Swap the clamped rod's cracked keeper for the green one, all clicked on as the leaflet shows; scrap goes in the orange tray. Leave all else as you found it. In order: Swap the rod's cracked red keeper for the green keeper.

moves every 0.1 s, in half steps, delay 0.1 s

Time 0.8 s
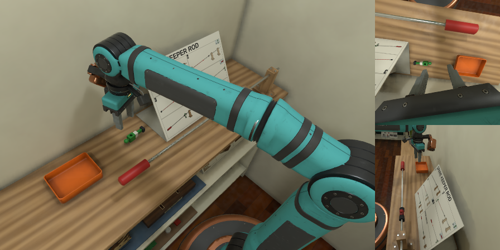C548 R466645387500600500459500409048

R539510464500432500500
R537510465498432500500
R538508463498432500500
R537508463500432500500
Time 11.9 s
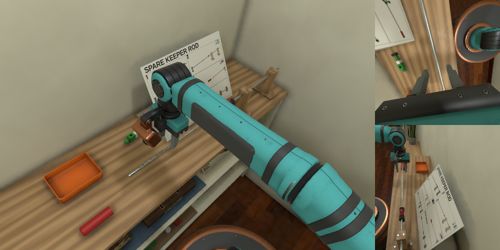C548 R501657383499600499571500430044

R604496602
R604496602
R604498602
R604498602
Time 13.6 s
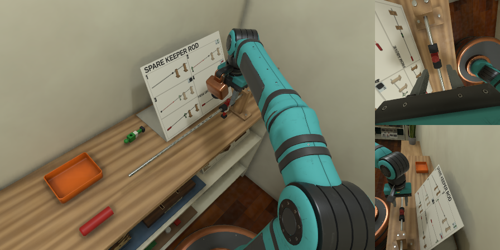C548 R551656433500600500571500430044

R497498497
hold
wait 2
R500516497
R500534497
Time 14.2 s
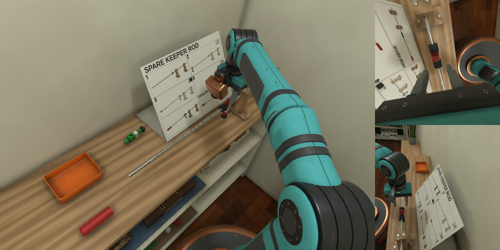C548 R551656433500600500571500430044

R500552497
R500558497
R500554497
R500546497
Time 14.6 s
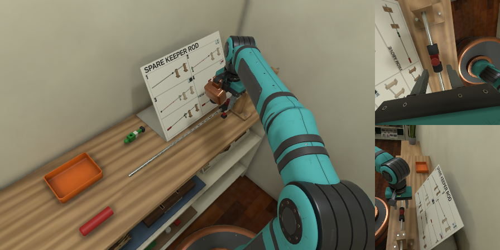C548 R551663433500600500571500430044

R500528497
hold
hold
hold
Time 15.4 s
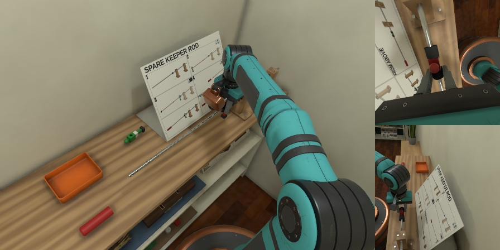C548 R551670432500600500571500430025

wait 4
R494498491
R485498482
R465498462
R446498443
R427498423
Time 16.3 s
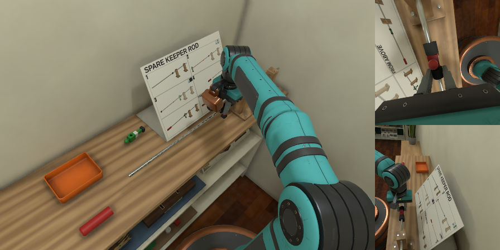C548 R549670430500600500571500430025

R411496408
R401496398
R399498395
R399498395
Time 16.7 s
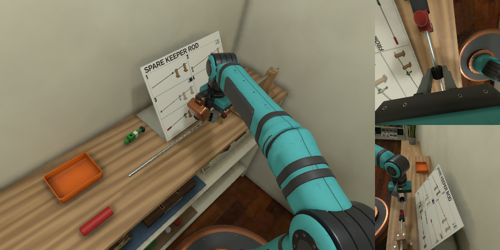C548 R535670417500600501571500429025

R399498395
R397498394
R397498394
R397498394
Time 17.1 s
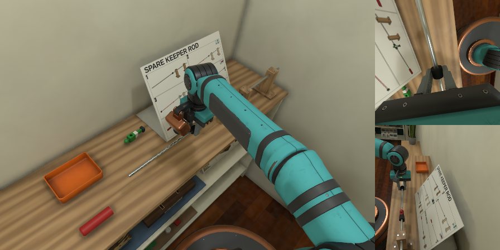C548 R519670401501600501571500429025

R397496394
R397496394
R397498394
R399498395
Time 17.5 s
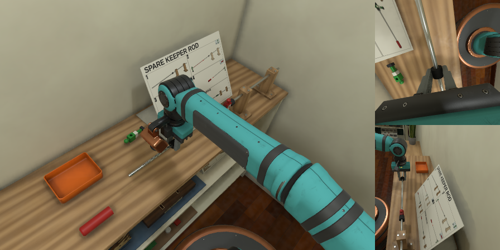C548 R502670384501600501571500430025

R399498395
R399496395
R400496396
R408496405
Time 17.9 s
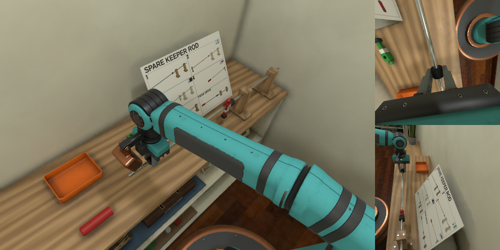C548 R485670367501600501571500430025

R417498416
R425496428
R430492443
R432484477
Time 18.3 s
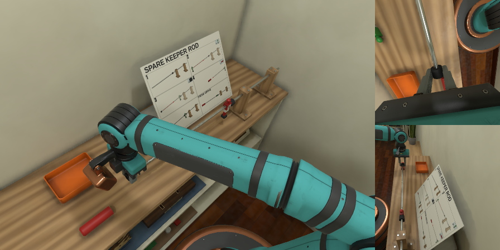C548 R471669353500600501571500430025

R435480514
R452502553
R470530580
R492562595
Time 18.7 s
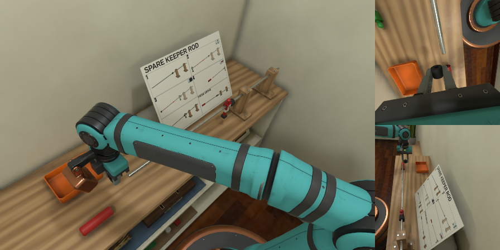C548 R461668352500600500571500430025

R507582598
R512586586
R514584571
R513576550
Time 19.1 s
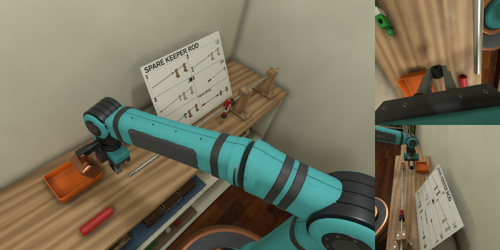C548 R460679367500600499571500430025

R508572531
R506558517
R503544506
R501526501
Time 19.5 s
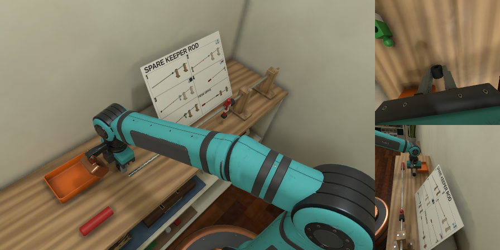C548 R461691374500600500571500430025

R501512499500500500510
R501502499500500500509
hold
hold
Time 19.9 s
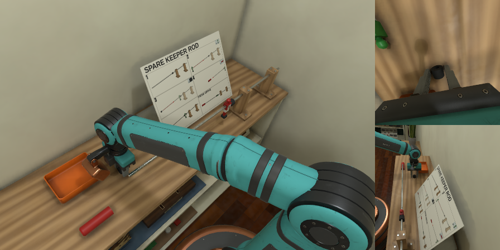C548 R461695374500600500571500430034

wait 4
R503498500
hold
hold
R503472500
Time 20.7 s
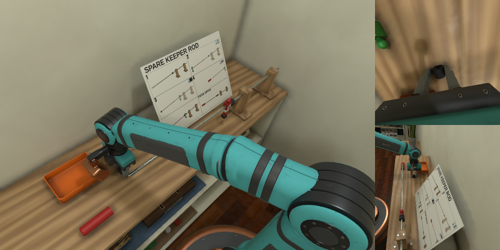C548 R461695375500600500571500430034

R507444501500500500506
R524420513
R545414526
R572420544
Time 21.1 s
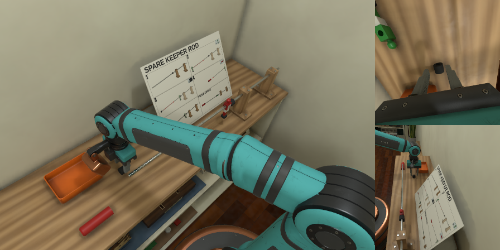C548 R462688375500600500571500430040

R590426557
R603436564
R609440567
R610444568
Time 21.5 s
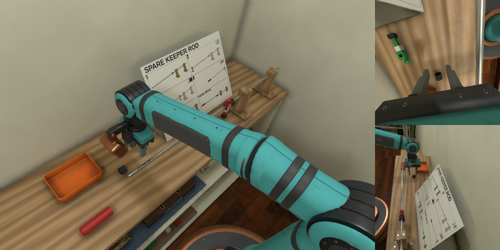C548 R477675384499600500571500430040

R611446570
R611448570
R613452571
R614458573
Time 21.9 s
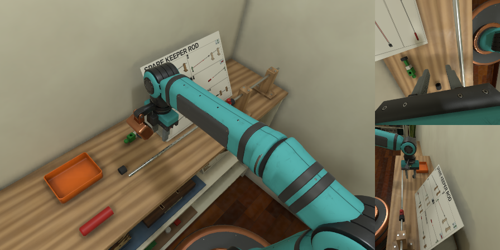C548 R495666396499600500571500430040

R617466573
R618474574
R620480576
R620486576
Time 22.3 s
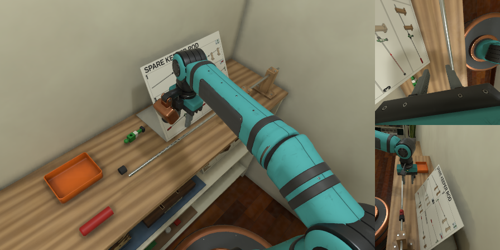C548 R513661408499600500571501430040

R620492576
R620496576
R620502576
R611508570
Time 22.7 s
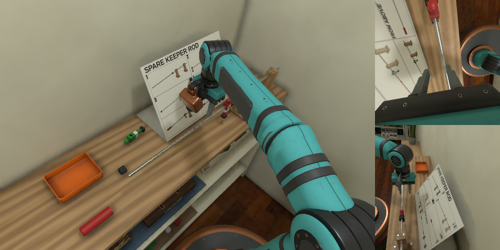C548 R532660420499600500571501430040

R601516566
R586524558
R572532553
R556540543
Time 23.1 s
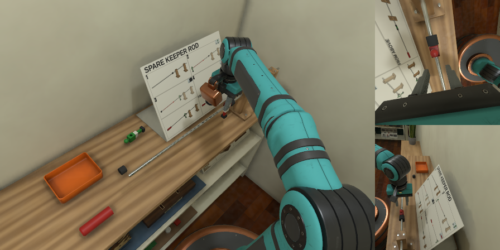C548 R548662431499600500571500430040

R541542533
R525530520
hold
hold
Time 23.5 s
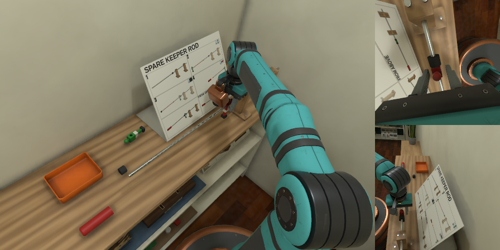C548 R555669436500600500571500430040

R501500499
R500500497500500500460
hold
hold
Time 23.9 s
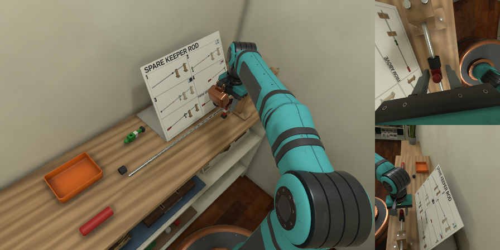C548 R555669436500600500571500430030

hold
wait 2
R494498489
R483498477
R461498457
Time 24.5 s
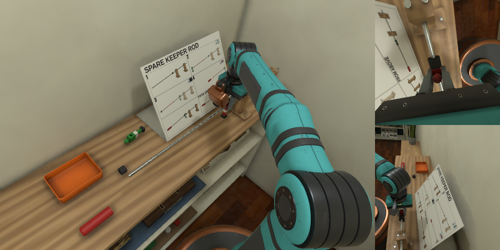C548 R555669436500600500571500430019

R441498438
R421498418
R410498406
R403498399
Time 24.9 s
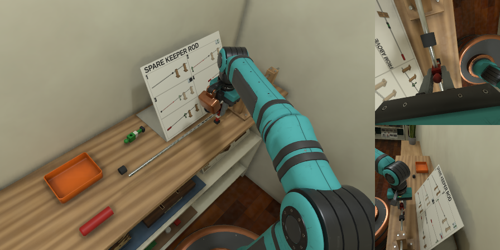C548 R545669427500600500571500429019

R400498396
R398498395
R399496395
R400498394
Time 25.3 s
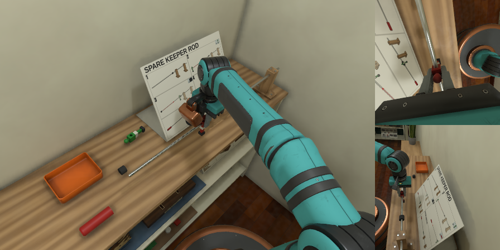C548 R529669410501600500571500430019

R400496396
R401498395
R400498396
R400498396
